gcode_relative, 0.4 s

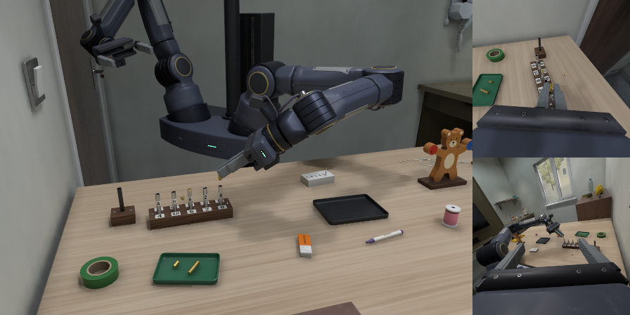R 353 -69 313, 18 98 -10, 96 -20 -22, 110. L 464 334 108, 38 -72 -58, -88 -47 0, 8. Camera 1034 776 426, -75 -54 -37, -58 81 -2

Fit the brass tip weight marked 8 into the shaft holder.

T2 G91 G1 X0.7 Y1.2 Z-6.6 A-0.5 B-0.1 C0.1 S5.0
